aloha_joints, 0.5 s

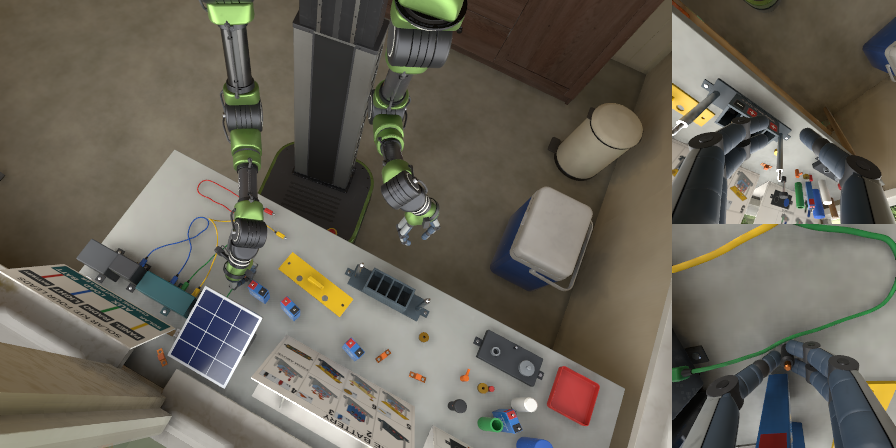R joints -25 13 79 -26 -60 -133, 572 -33 789, 1 3 -100, -97 24 0, 6, tips 0 -11 147, 12 11 148, -12 13 148. L joints 20 -18 135 -46 -105 -92, 322 400 941, 21 16 -97, -49 87 3, 34, tips 0 26 146, 12 -25 147, -12 -25 147. Torso joints 657. Base. Camera 842 241 2175, -36 -5 -93, -33 94 8
[0.346, -0.312, 2.362, -0.796, -1.828, -1.612, 0.27, 0.000, 0.026, 0.146, 0.012, -0.025, 0.147, -0.012, -0.025, 0.147, -0.439, 0.226, 1.371, -0.461, -1.052, -2.330, 0.05, 0.000, -0.011, 0.147, 0.012, 0.011, 0.148, -0.012, 0.013, 0.148, 0.657, 0.000, 0.000, 0.000]

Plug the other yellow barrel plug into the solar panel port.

[0.346, -0.312, 2.362, -0.796, -1.828, -1.612, 0.27, 0.000, 0.026, 0.146, 0.012, -0.025, 0.147, -0.012, -0.025, 0.147, -0.441, 0.225, 1.384, -0.459, -1.063, -2.334, 0.00, 0.000, -0.004, 0.144, 0.012, 0.009, 0.146, -0.012, 0.008, 0.146, 0.657, 0.000, 0.000, 0.000]
